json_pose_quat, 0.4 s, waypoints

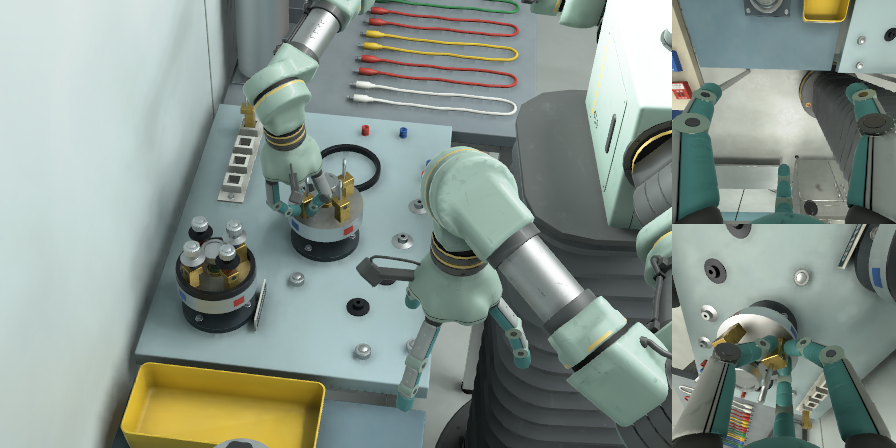R 525 -49 99, -12 -9 -99, 94 -34 -9, 11, tips 0 -16 146, 7 5 144, -14 9 146. L 329 413 329, 0 0 -100, 45 -89 0, 142, tips 0 82 147, 71 -41 147, -71 -41 147. Base. Camera 429 1178 1266, 2 -71 -70, -100 -5 2
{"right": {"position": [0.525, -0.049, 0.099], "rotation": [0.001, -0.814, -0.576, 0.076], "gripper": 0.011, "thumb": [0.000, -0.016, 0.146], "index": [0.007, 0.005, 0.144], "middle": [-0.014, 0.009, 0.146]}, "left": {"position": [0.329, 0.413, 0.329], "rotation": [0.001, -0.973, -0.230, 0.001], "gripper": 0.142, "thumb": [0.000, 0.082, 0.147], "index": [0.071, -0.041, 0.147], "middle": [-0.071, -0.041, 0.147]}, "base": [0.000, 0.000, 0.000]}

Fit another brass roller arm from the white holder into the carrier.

{"right": {"position": [0.525, -0.050, 0.119], "gripper": 0.023, "thumb": [0.000, -0.023, 0.146], "index": [0.014, 0.009, 0.144], "middle": [-0.020, 0.012, 0.146]}, "left": {"position": [0.329, 0.412, 0.329], "rotation": [0.000, -0.974, -0.227, -0.001]}}
